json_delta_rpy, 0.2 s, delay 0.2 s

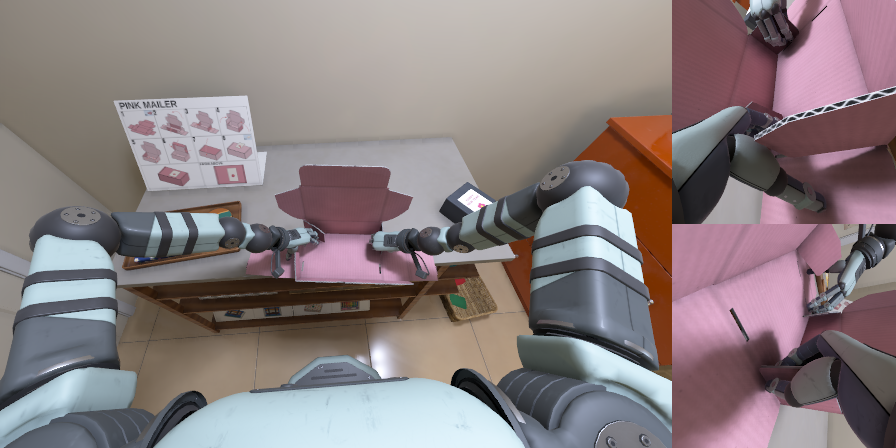R 486 -166 815, 42 -2 -91, 17 98 5, 0, tips 12 30 104, 17 39 103, 3 42 103, -10 43 101. L 489 73 820, 11 1 -99, -49 87 -5, 81, tips 13 11 103, 18 -89 104, 3 -90 106, -10 -90 102. Base. Head -4 56. Camera 118 -3 1498, 56 -4 -83, -7 -100 0

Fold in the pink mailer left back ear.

{"left": {"position": {"x": -5.1, "y": 13.0, "z": 2.4}, "rotation": {"roll": -1.5, "pitch": 1.0, "yaw": -0.1}}}
